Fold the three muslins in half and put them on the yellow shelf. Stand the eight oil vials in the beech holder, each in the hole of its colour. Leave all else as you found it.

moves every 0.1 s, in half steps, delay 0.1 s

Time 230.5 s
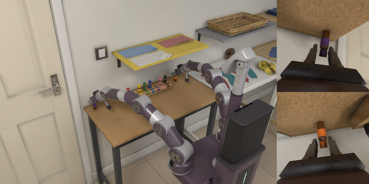C532 R567738693459565565416500446033e611685591 L417737605449565557426500432034e499691527

R500498498500500500496 L500498498500500500496
hold
R500498498500500500496 L502498498502500502496
R502498498
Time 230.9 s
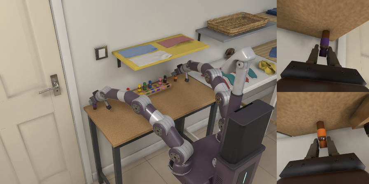C532 R567738693459565565416500446025e611685591 L416737605448564557426500432026e499691527

R502498498500500502496 L502498498500500500496
hold
R502500498500500500496 L500498500500500500496
hold
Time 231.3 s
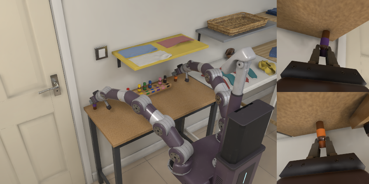C532 R567738693459564565415500447022e611685591 L416737605448564557426500432024e499691527

R500500498500500500496 L502498498500500500496
L502498498
hold
R502498500500500500505
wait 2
R500494498 L502496498
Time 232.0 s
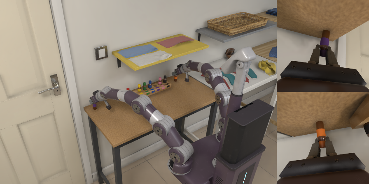C532 R567738693459565565415500447021e611685591 L416737605448564557426500432023e499691527

R502488498 L502492498
R502478496 L502488498
R504472492502500500500 L502482496
R505468486 L504480494
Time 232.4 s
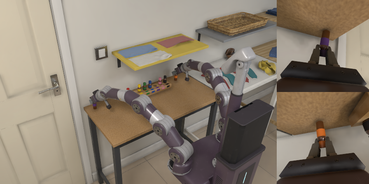C532 R567735693459564565415500447021e611684589 L417735605448564557426500432023e499690527

R505468478 L506478492
R500468460 L510478491
R493474442 L513478489
R484480431 L515480487
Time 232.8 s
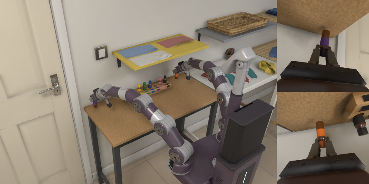C532 R567728685459564566415501447021e612677582 L418730603448564557426500432023e501687525

R472488430498498500500 L515484487
R457494434498496500500 L515488489498502500500
R447496435 L514488491
R439496443500496500500 L514490491500502500500
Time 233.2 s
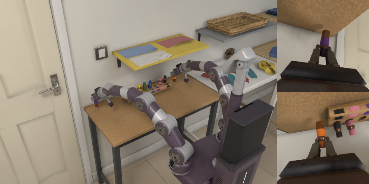C532 R558727671458564565416500446021e611672572 L421728601449564557426500433023e504683523

R435498449 L517490489
R432498452498496500500 L516492491500502500500
R432498454498494502500 L516492491
R432498454500494502500 L516494491500502500500
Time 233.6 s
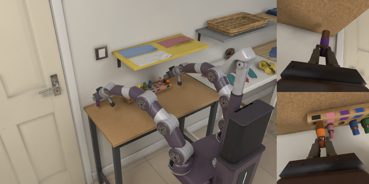C532 R543727661457564563418500443021e606671568 L424727599449564557425500434023e506680521

R432498452 L516494493
R432498452500496500500 L516494493
R430498452500494500500 L516496493500502498500
R430498452500494500500 L516496493
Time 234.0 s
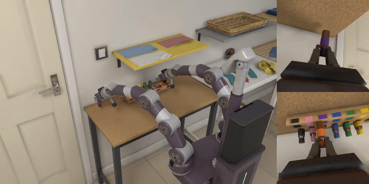C532 R528727651455564562420501441021e600672565 L428726597450564558424500435023e509678519

R432498452500492502500 L514496495500502500500
R432498454500492502500 L514494495
R432498454500494500500 L516494495
R432498454500494500500 L516496497
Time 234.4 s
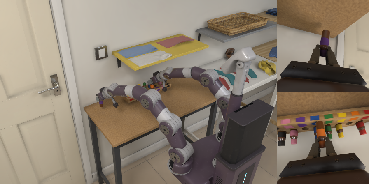C532 R513726641452564560422501437021e593674564 L431725596450564559424500435023e511676518

R432500456 L514496497500502500500
R428498460500496502500 L514498497
R426496464 L514498497
R433496477 L514498499500502500500
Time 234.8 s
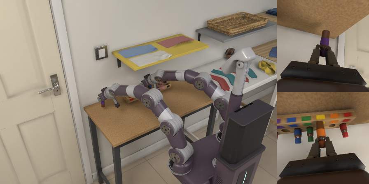C532 R496727633451565558424501435021e584679563 L433725596451564559423500436023e513674517

R444498491 L512498499
R457498510 L508496498
R469498524 L506496498
R479500527
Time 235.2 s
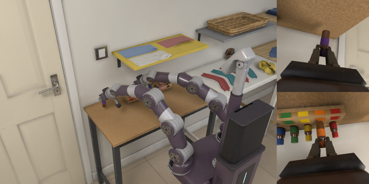C532 R486727634451565558424500435021e575687566 L435725596451564559423500437023e514674516

R485502521 L504496500500502500500
R493502514 L504496500
R498502508
R500502502
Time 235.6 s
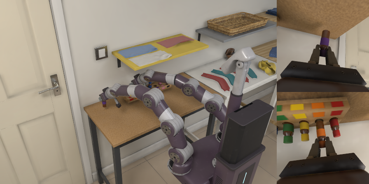C532 R483728638450564558424500435021e572691569 L435725596452564560422500437023e514674516

hold
hold
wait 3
R504498500 L506496500
hold
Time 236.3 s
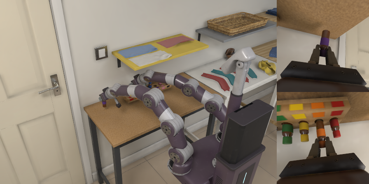C532 R483728638450564559424500435021e572692569 L435725596452564560422500437023e514673516

hold
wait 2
R504498498
R506498498
R506498498
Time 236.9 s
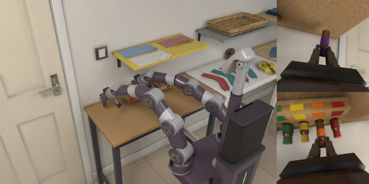C532 R484728638450564559424500435021e572691568 L435725596452564560422500437023e514673516

R504500498
hold
R502502498
R502504498
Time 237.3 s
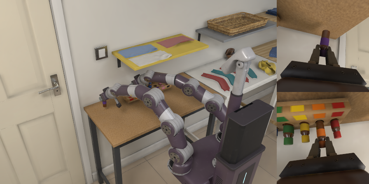C532 R484729638450564559424500435021e572691568 L435725596452564560422500437023e514673516

R502504500
R502506500
R504508498
R504508498
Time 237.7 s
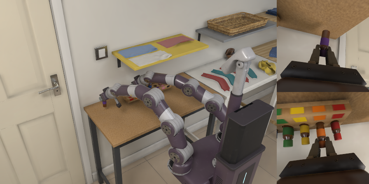C532 R484731638450564559424500435021e572691568 L435725596452564560422500437023e514673516

R504508498
R502506500
R502504500
R502504500
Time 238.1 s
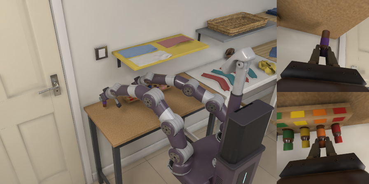C532 R484733638450564559424500435021e572692568 L435725596452564560422500437023e514673516

R502504498
R504504498
R504502500
R504502500
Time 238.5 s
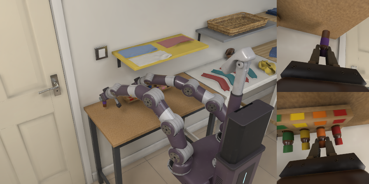C532 R484734638450564559424500435021e572692568 L435725596452564560422500437023e514673516

R502502498
R502502498
R502504498
hold
R502498500
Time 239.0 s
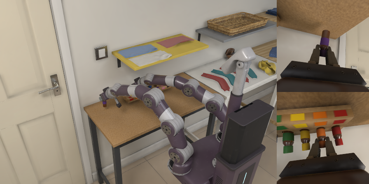C532 R484734638450564559424500435021e572692568 L435725596452564560422500437023e514673516

hold
hold
hold
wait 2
R502498498500500500515
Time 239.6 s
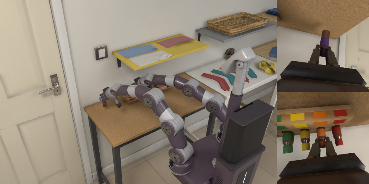C532 R484734638450564559424500435021e572692568 L435725596452564560422500437023e514673516

R502498498500500500507
hold
R504498500
R504496498
R508492494
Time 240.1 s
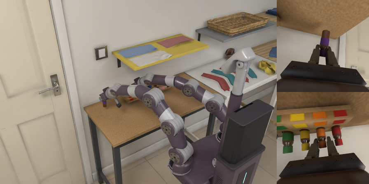C532 R484734638450564559424500435028e572692568 L435725596452564560422500437023e514673516

R513488487
R521480477
R528472471
R530470469
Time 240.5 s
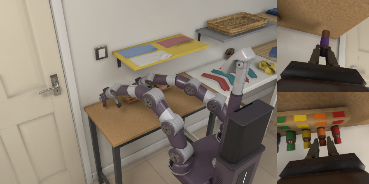C532 R487731634450564559424500435028e576686565 L435725596452564560422500437023e514673516

R528474471
R521480479
R513488487
R506494494
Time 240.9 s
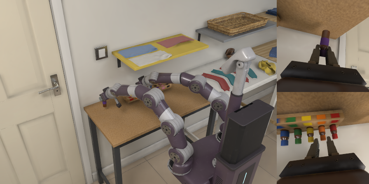C532 R491726629450564559424500435028e581681561 L435725596452564560422500437023e514673516

R504498498
hold
hold
R506496500500500500504 L506496500
R512496503500500500503 L510496503
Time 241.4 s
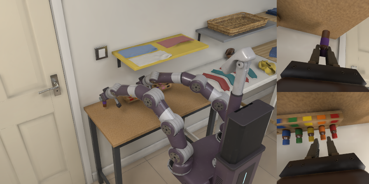C532 R492726629450564559424501435032e581681561 L436725596452564560422500437023e514673516

R520498505 L518498507500502500500
R526498507500502502503 L524498509
R535498512 L531498514500504500500
R545496516500502500504 L539496518
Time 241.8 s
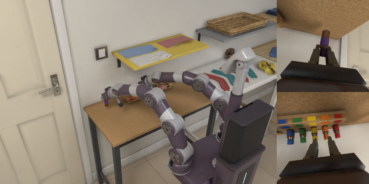C532 R497726630450564559424500436034e585678561 L440725598453564561421500439023e516672516

R553496519 L547496522500504500500
R561498521498504500505 L553498527500506500500
R571496526 L558496531500506500500
R577496528500504500506 L564496533498506500500
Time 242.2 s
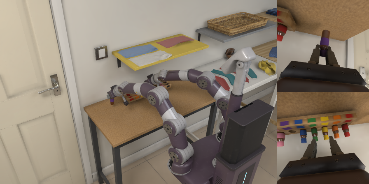C532 R509726635451564559422499437043e593674561 L451725604455564562419500441023e521671517

R581498528 L568496538500508500500
R583498528500504498506 L568498540500508500500
R583498528500504498500 L566498539500508500500
R581498528500504498506 L564498539500506500500
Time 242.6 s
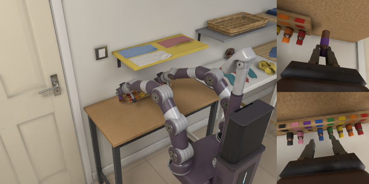C532 R527726641453564561421500439055e603669560 L465725612458564564416500446023e526670519

R581498528500504500500 L566498539500506500500
R583498528500504500506 L568498540500508500500
R581496528500504498500 L566498539500508500500
R581498526500504498506 L566498541500506500500
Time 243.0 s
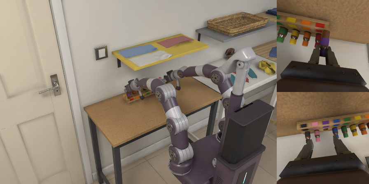C532 R545726647454564562420500441067e611666558 L479725621461565566414499450023e531670522

R579498526500504500500 L568498542502508500500
R579498528500504500505 L570498542502508500500
R581498526500504498500 L572498542500508500500
R583498526500504498505 L574498544500510498500
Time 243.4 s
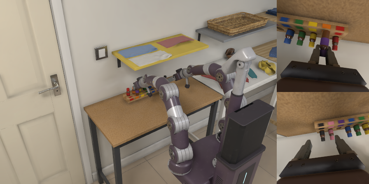C532 R562725653456564563418500443078e617666557 L494725630465564568411499454023e535672527

R583498526500504498500 L574496544500510498500
R579498526500504498505 L572498544502510500500
R573498524500504500500 L572498544502508500500
R569500520500504500504 L574498544500506500500
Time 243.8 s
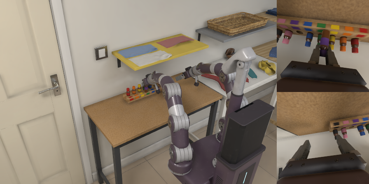C532 R579725658457564564417499445088e622667557 L511725640469565570408500460023e540675533

R559500515 L572498546500504500500
R551498513500502498500 L568498550
R544498510 L555498551
R532500508500502500500 L538498548
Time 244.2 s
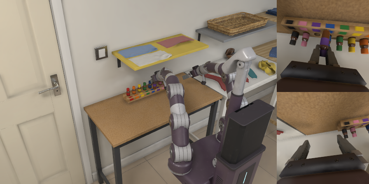C532 R591725662458564564416500446092e624668558 L525725651470565570408500461023e545682542

R522498505500502500500 L514498545
R516498503 L494498540
R510498499 L484498531
R506498498 L487500523
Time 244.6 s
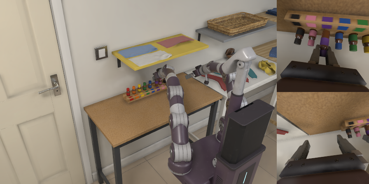C532 R594726663459564564416499446092e625668559 L526725660471565570408500462023e545691550

R504496498 L491502514
L496506506
L498502502
hold
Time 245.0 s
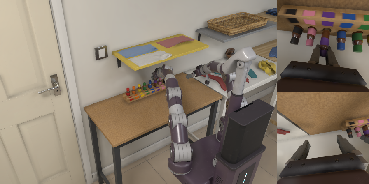C532 R595725663459564564416499446092e625668559 L525727663471565570408500462023e545694553

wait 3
L500498496
R496498496 L498498494
hold
hold
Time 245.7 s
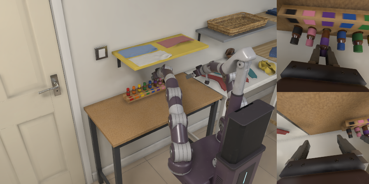C532 R595725663459564564416499446092e625668559 L524727662471565571408500462023e545694552

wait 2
L498498498
hold
L498500496
L500502496
L500504498
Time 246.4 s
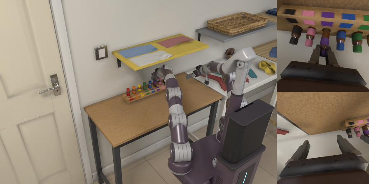C532 R595725663459564564416499446092e625668559 L524727662471565571408500462023e545694552

L500506498
L498504496
L500504496
L500506498
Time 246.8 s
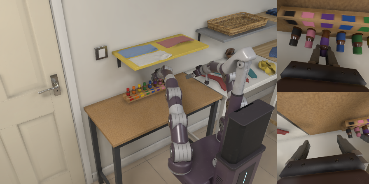C532 R595725663459564564416499446092e625668559 L524728662471565570408500462023e545694552

L500508498
L498508498
L498506496
L500506496
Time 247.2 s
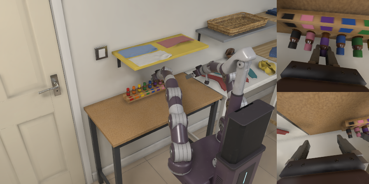C532 R595725663459564564416499446092e625668559 L524731662471565570408500462023e545694552

L500506498
L500506498
hold
L500502496
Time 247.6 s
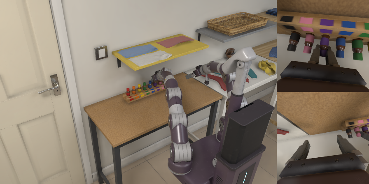C532 R595725663459564564416499446092e625668559 L524732662471565570408500462023e545694552

L500502496
L500502498
L498502498
L498504498
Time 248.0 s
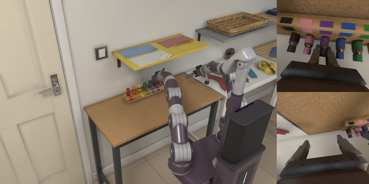C532 R595725662459564564416499446092e625668559 L524733662471564571408500462023e545694552

L498506498
L500498498
hold
hold
hold
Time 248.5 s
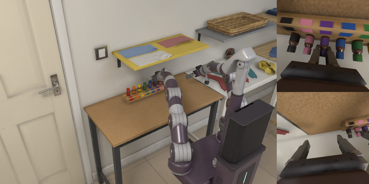C532 R595725663459564564416499446092e625668559 L524733662471565570408500462023e545694552

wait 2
L498498498502500500514
L498498498502500500506
L498498498500500500496
L500498498
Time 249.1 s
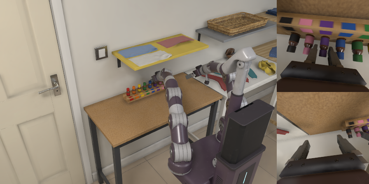C532 R595725663459564564416499446092e625668559 L524733662471564571408500462029e545694552

L500496496500500500496
L502492494
L505488488
L507486482
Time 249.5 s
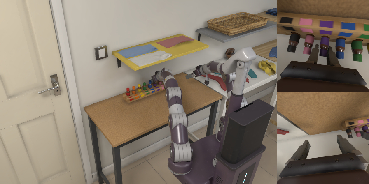C532 R595725663459564564416499446092e625668559 L525732662471564571408500462030e545693551

L509480474
L512476467
L516472459
L518476453
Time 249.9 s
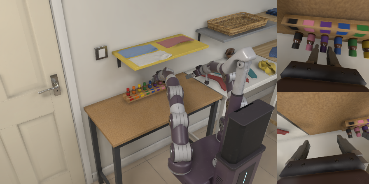C532 R595725663459564564416499446092e625668559 L527728656471564571408500462030e546685545

L517480447500500500516
L513486443500498500500
L507492438498496500520
L501496436498494500500
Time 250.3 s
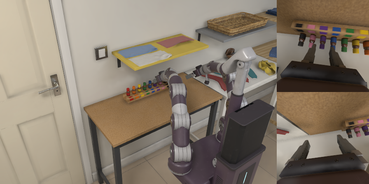C532 R595725663459564564416499446092e625668559 L530724645470563571408500461059e548676534

L495498436500492500513
L493498438500492498500
L491498437498494498508
L487498437498492500500
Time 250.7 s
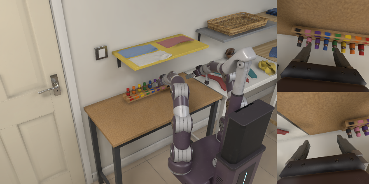C532 R595725663459564564416499446092e625668559 L529724632467563570410501457082e548670523

L485500441498492500507
L485500447498494500500
L484500457498494500504
L486500465
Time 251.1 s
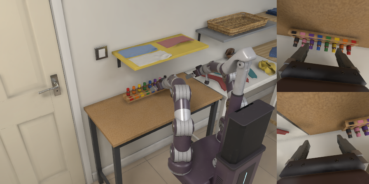C532 R595725663459564564416499446092e625668559 L526724620464564568412500453093e548667514

L489498473500496500500
L493498482
L497498490
L498498496
